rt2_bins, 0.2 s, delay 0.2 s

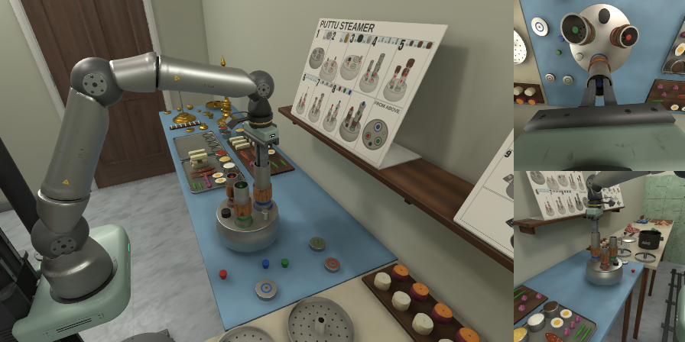R 581 16 1103, 0 0 -100, -18 98 0, 13. Base. Camera 320 -647 1510, 30 80 -52, 93 -37 -4

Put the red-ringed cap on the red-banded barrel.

0 138 108 128 128 128 128 224 128 128 128
